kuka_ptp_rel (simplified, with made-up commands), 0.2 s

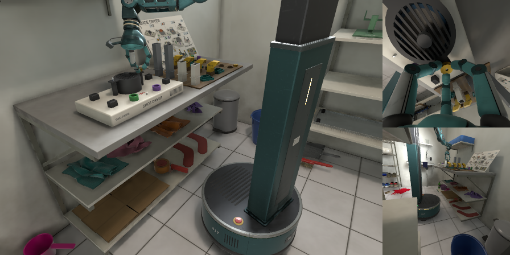R joints -48 34 55 28 -87 93, 386 368 927, 14 -16 -98, 68 -70 21, 21, tips 0 -19 151, 17 10 151, -16 9 151. Torso joints 840. Base. Camera -515 821 1199, 67 -54 -50, -64 -77 -2

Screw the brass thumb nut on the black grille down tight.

PTP_REL {A1 -0.42, A2 -2.19, A3 3.81, A4 -4.09, A5 9.99, A6 24.15}
GRIP(6.3)
SET_index({index_x 0.0, index_y 0.0, index_z -0.9})
SET_middle({middle_x 0.0, middle_y 0.0, middle_z -1.0})
